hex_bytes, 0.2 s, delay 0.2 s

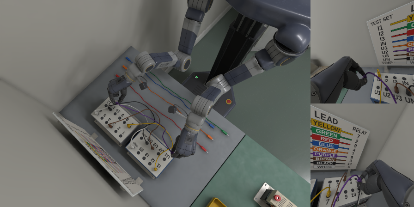R -221 868 322, -21 90 -39, -93 -31 -21, 1, tips 15 35 124, 16 56 126, 7 45 63, -10 43 55, -22 42 51. L 35 870 91, -37 90 -24, 13 30 94, 0, tips 15 -37 125, 17 -58 126, 7 -45 62, -10 -43 56, -22 -42 51. Base. Camera 1082, -4 94 34, 100 5 0

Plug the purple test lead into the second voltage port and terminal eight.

85881285D8CE9558BFFE680080080080080080080080080080080080080080080086A7FF866732965741FE7800800800800800800800800800800800800800800800800800800
